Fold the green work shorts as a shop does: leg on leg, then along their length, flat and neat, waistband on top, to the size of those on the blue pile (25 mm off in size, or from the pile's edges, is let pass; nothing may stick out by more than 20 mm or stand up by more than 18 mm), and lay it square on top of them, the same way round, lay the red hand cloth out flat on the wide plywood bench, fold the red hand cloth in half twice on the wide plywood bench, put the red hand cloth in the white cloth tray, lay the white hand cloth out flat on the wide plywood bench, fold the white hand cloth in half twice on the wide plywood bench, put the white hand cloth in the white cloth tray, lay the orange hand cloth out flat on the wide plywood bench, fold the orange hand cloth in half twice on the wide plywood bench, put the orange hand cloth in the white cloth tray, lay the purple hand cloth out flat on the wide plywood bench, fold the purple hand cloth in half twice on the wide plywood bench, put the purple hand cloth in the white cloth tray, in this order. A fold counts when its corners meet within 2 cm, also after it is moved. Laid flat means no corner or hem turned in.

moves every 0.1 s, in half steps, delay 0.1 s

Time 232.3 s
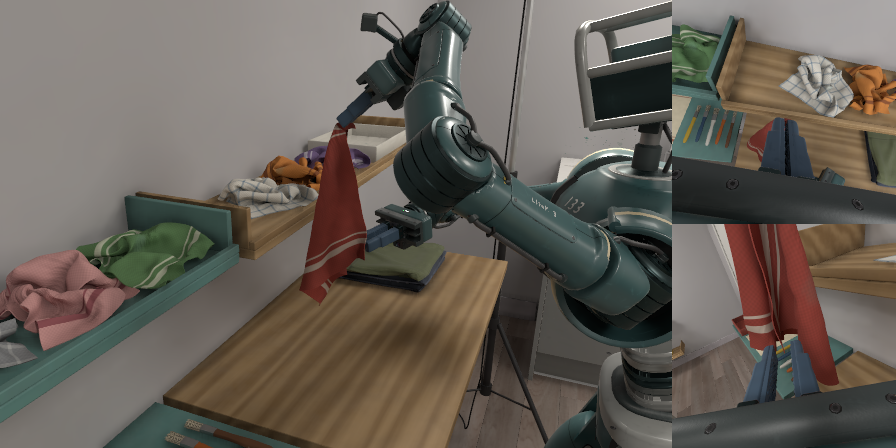C520 R512598487423518439438500579016e601604577 L501540479434567532544500590002e528538395

R483504491
R485504490
R485504490
R489502491
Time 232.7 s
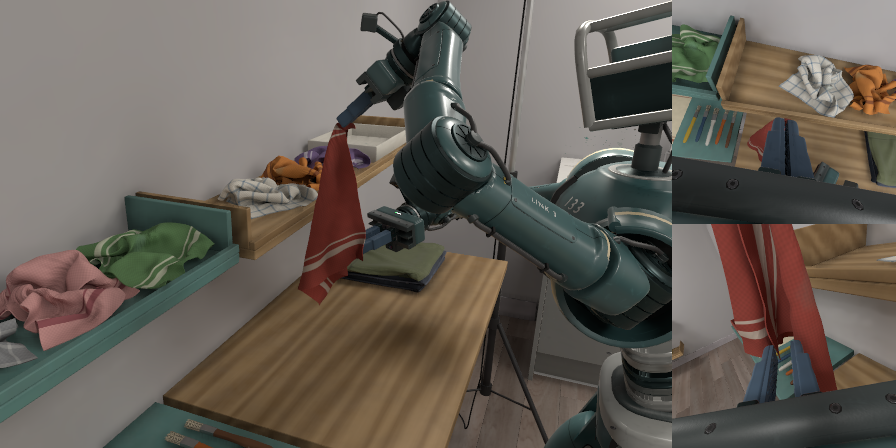C520 R508599485423518439438500579016e598604575 L501540479434567532544500590002e528538395

R492502494
R494502497
hold
hold
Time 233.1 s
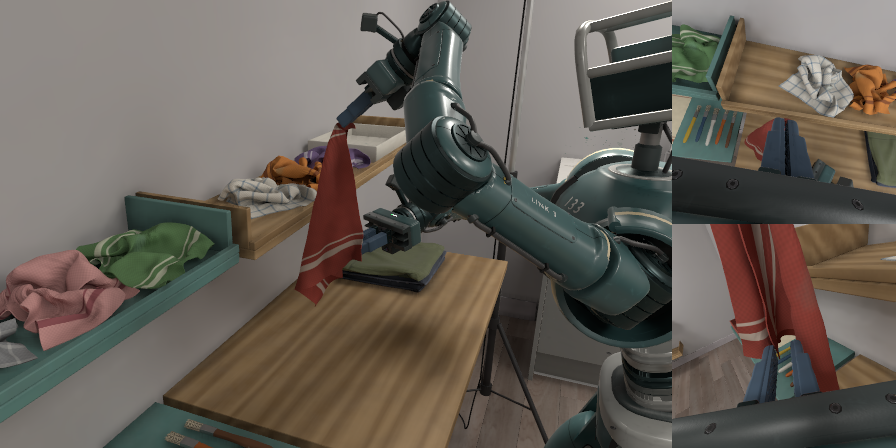C520 R506599483423518439438500579016e596605574 L501540479434567532544500590002e528538395

hold
hold
hold
hold
hold
